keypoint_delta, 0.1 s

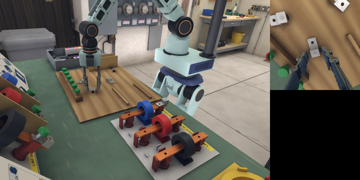R -192 447 821, 0 100 0, 99 0 14, 42. Base. Camera 491, 3 48 87, 100 -5 0

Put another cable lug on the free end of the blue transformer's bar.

R500508500500500500500500500 B500500500
